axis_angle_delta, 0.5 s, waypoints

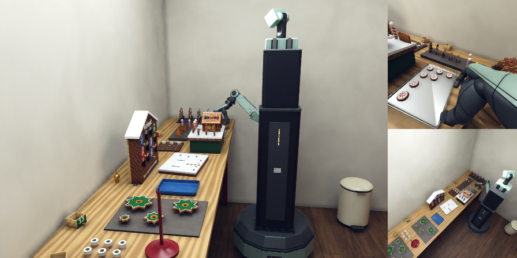R 238 432 921, -37 0 -93, 1 100 0, 43, tips 20 9 149, 22 90 132, 8 53 89, -13 48 80. Base. Camera -2311 158 1611, 94 18 -28, 18 -98 -2

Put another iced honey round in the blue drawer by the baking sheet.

position: -6.6 2.9 0.0; rotation: 0.09 -0.43 0.90 20.8; gripper: 2.9; thumb: 0.1 1.1 -1.2; index: 0.0 -0.4 -0.2; middle: 0.0 0.0 0.0; ring: 0.0 0.0 0.0
base: 0.0 0.0 0.0
